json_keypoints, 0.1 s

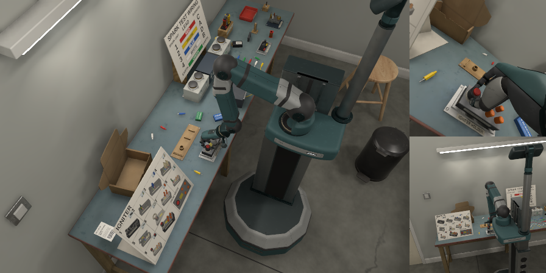R 130 -372 69, 11 0 -99, -1 -100 0, 11, tips 10 28 124, 17 65 125, 6 45 63. Base. Camera 1058 29 1614, -52 -24 -82, -41 91 0
{"arm": {"points": [116.9, -371.7, 188.7, 130.4, -356.5, 69.4, 130.0, -387.9, 69.5], "thumb": [10.1, 28.3, 123.6], "index": [16.8, 64.5, 124.8], "middle": [6.3, 44.8, 63.0]}, "base": [0.0, 0.0, 0.000]}

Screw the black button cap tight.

{"arm": {"points": [115.7, -371.9, 188.6, 129.6, -362.4, 69.4, 129.1, -382.8, 69.4], "thumb": [23.0, 49.3, 117.5], "index": [18.5, 46.3, 118.5], "middle": [6.3, 44.9, 63.1]}, "base": [0.2, 0.0, 0.000]}
